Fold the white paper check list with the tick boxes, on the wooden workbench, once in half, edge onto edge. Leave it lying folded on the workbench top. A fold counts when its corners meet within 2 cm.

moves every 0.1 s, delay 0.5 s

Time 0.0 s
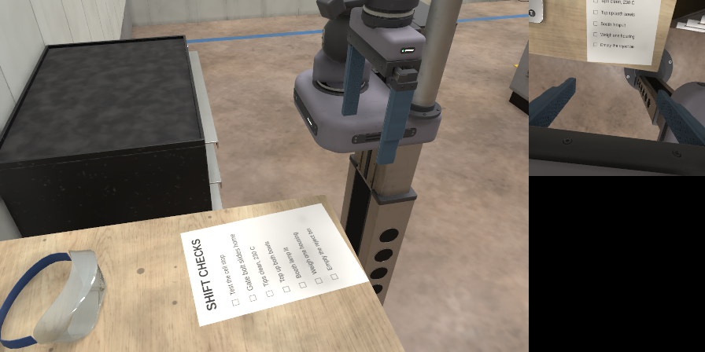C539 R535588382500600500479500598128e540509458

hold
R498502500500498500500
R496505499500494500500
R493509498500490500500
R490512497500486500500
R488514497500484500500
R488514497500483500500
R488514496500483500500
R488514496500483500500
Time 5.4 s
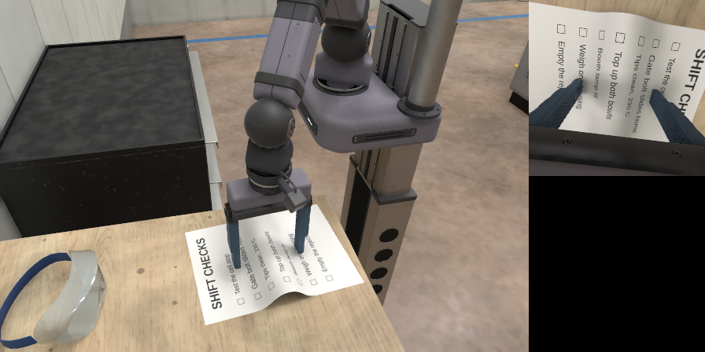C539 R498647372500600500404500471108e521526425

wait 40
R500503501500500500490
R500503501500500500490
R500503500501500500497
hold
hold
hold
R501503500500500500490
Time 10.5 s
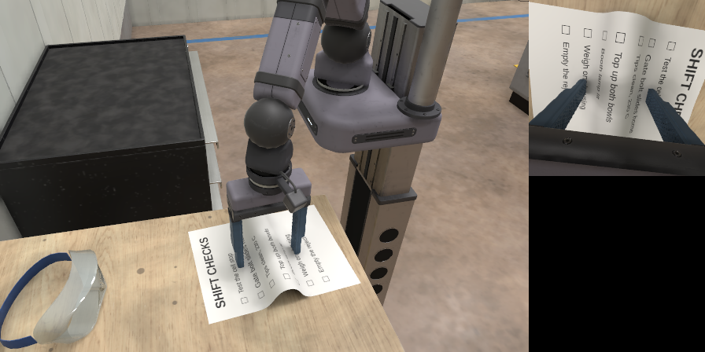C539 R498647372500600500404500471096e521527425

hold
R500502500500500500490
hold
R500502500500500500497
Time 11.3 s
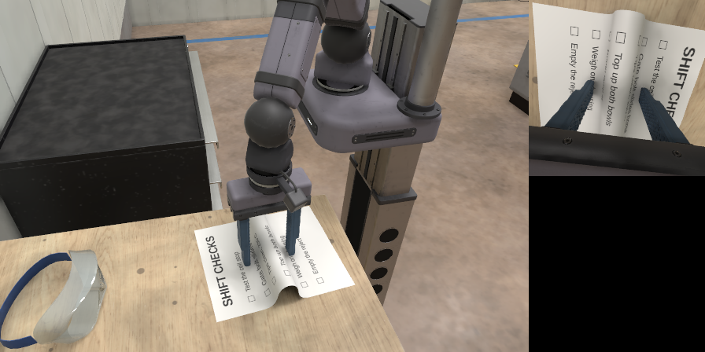C539 R498647372500600500404500471073e521526425

R501494500500499500490
R500492500500499500490
R500492500500500500490
R500493500500500500490
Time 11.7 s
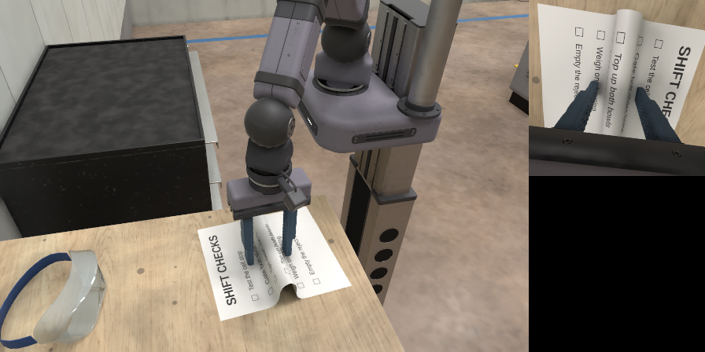C539 R498647372500600500404500471060e521526425

R500493499500500500490
R500492499500500500490
R500491500500500500490
R500489501500500500490
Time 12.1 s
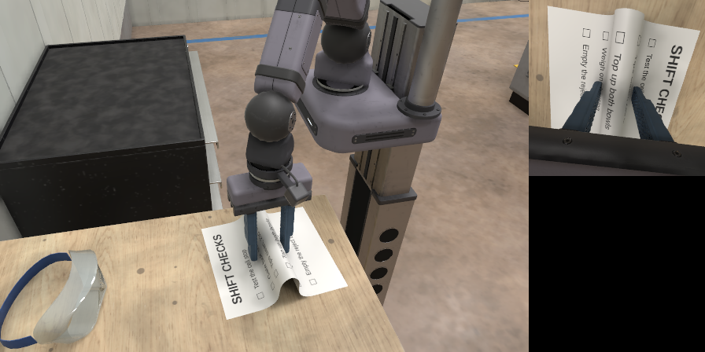C539 R498644373500600500405500470040e522525426

R500486500500500500490
R500482500500500500491
R500477500500500501495
R499473499500500502495
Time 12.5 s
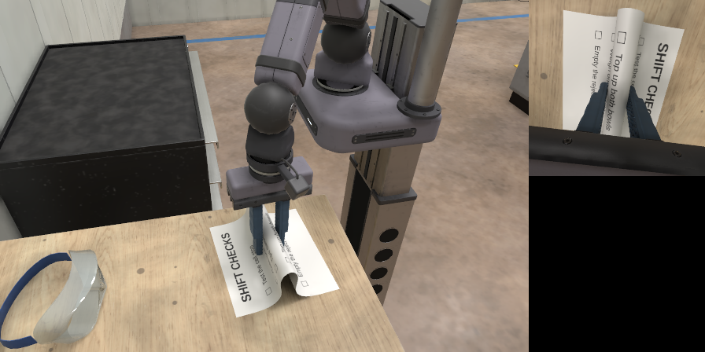C539 R498641372500600500405500470020e522523428

R498471499499500505500
R496473499498500508500
R495478499497500510500
R494484498497500511500
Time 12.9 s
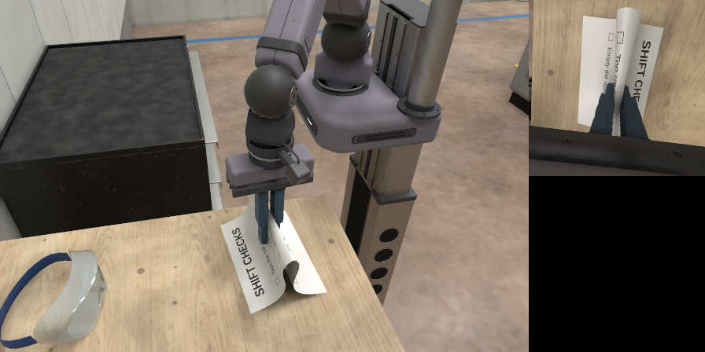C539 R498633372499600500405499470002e524521432

R495491498498500508500
hold
hold
hold
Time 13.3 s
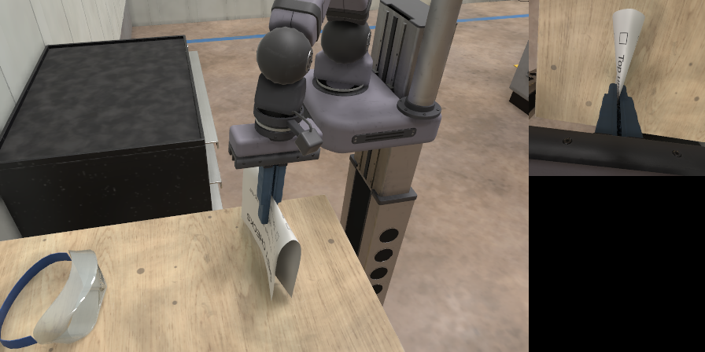C539 R496621372488599496405488470002e529516438

hold
R497502499499500504500
R493503498497500508500
R490503497496500511500
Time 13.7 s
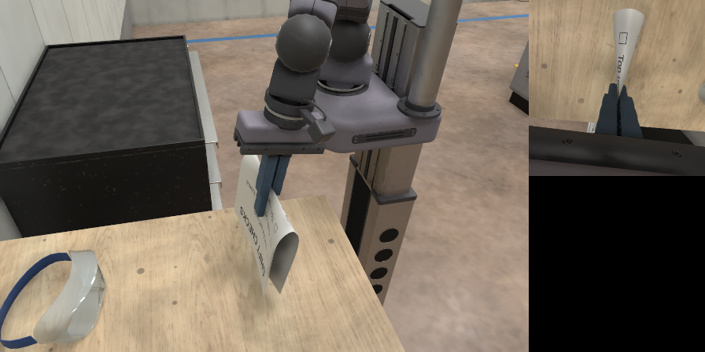C539 R495619371481598495406481471002e530515440

R488504497496500514500
R487505496495500516500
R487504495495500516500
R487504496495500516500
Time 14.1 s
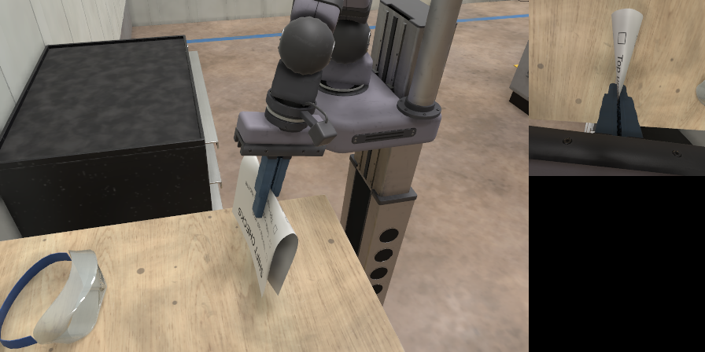C539 R494620371476597493408474471002e531515440

R488504496495501516500
R491506497495500514500
R495508498496500512500
R503513501497500508500
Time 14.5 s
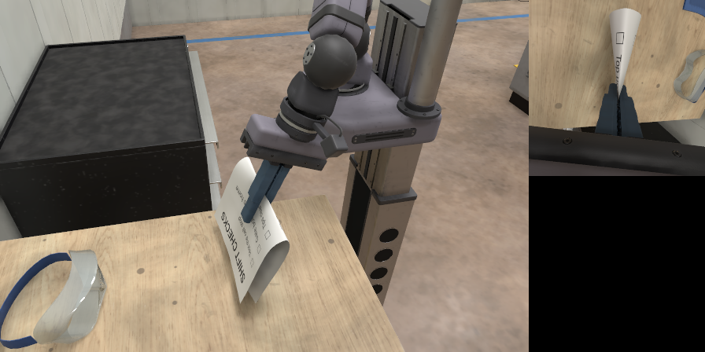C539 R488621369455588486416453474002e534515440

R511518503498500505500
R516521505
R518522505499500501500
R518523506499500501500
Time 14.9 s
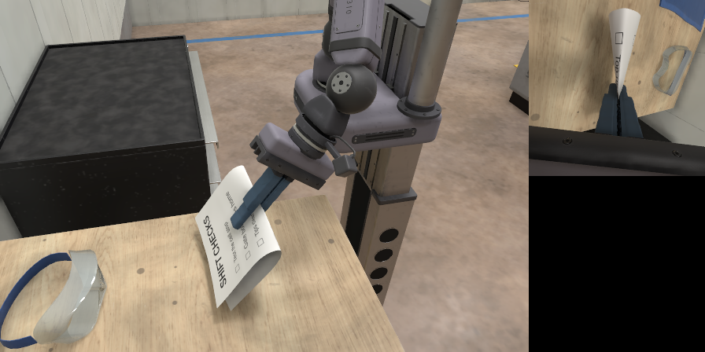C539 R484624368437575481428434478002e536517435

R517522506
R514518504500500501500
R510513503
R506507502
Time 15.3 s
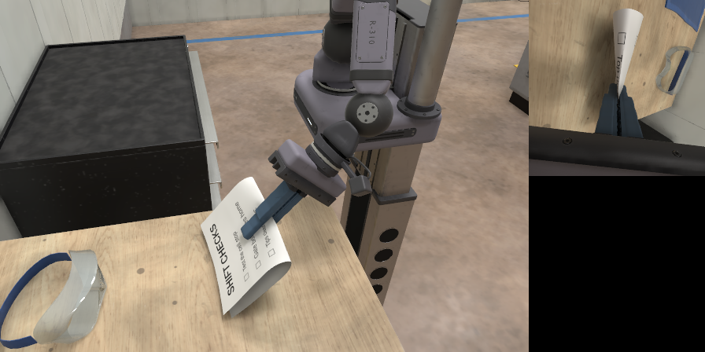C539 R490633370434572479431430479002e539520429

hold
hold
hold
R499500500500500500522
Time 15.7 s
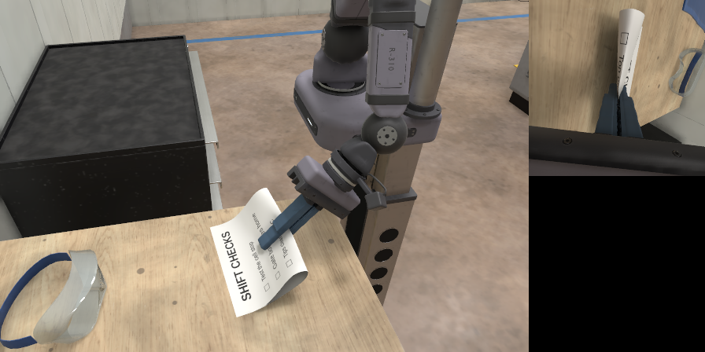C539 R497641372432570479433429479002e543524424

R500500500500500500523
R505499502
R511498504
R517498506
R522498507500500500503
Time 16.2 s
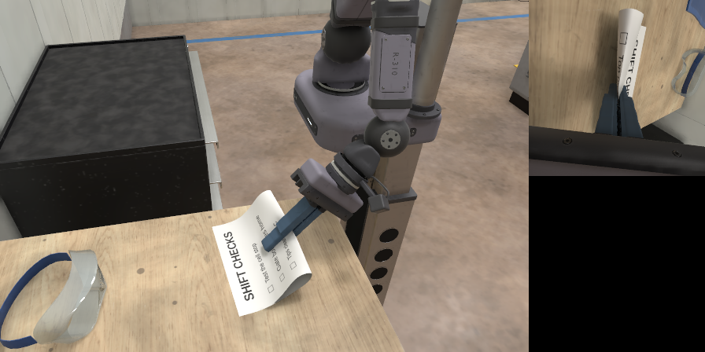C539 R497642372432571479432429479004e543524423

R523497507500501500500
R521497506500503499500
R515498505499506497500
R509499504498509495500
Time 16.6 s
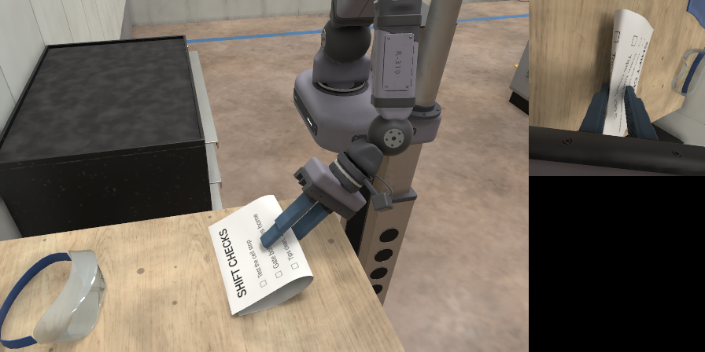C539 R500641373433571479432429479025e546524425

R504499502497512493500
R500499501496515492500
R499498501495516491500
R499498501496516492500
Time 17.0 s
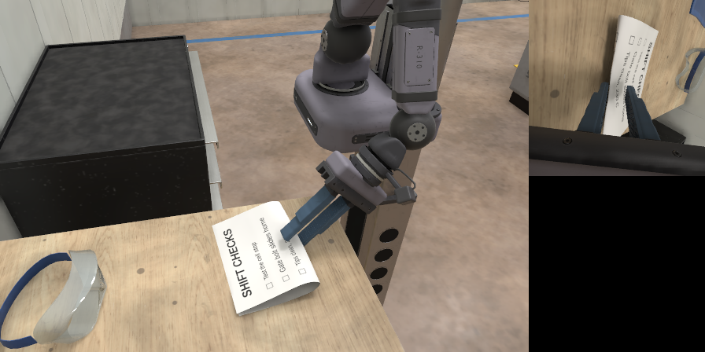C539 R510640376433571481431430482028e550523427

R499499501496516492500
R499499501496516492500
R499498501495515492500
R499499501496515492500
